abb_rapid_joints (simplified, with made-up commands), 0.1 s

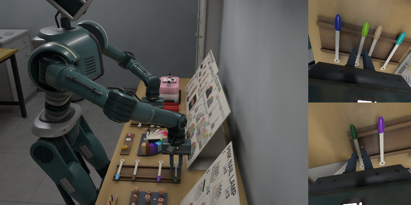R joints 80 35 -114 87 -98 61 -35, 475 -192 26, 0 0 -100, -100 0 0, 20. L joints 36 50 -65 115 52 -86 149, 349 207 26, 1 0 -100, 100 -1 1, 20. Torso joints 419. Base. Camera 486 -1242 781, -8 91 -41, 100 8 -1
T_ROB_R: MoveAbsJ [80.4,35.3,-113.5,87.0,-97.6,60.8,-34.7], v10, fine, tool0;
T_ROB_R: g_MoveTo 20.0;
T_ROB_L: MoveAbsJ [35.7,49.9,-65.3,115.5,52.0,-86.3,148.7], v10, fine, tool0;
T_ROB_L: g_MoveTo 20.0;
Set_torso [419.4];
Set_base [0.0,0.0,0.0];

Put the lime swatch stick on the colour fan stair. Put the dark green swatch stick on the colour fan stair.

T_ROB_R: MoveAbsJ [80.5,35.4,-113.5,87.0,-97.6,60.8,-34.6], v10, fine, tool0;
T_ROB_R: g_MoveTo 0.0;
T_ROB_L: MoveAbsJ [35.7,49.9,-65.3,115.6,51.9,-86.4,148.8], v10, fine, tool0;
T_ROB_L: g_MoveTo 0.0;
Set_base [-0.1,-0.2,0.0];
